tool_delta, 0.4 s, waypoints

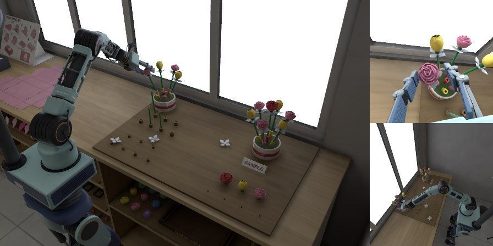R -240 914 1722, 50 69 52, 86 -34 -37, 63. Base. Camera 1152, -2 60 80, 100 3 0

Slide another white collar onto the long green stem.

R501503470 B500500500
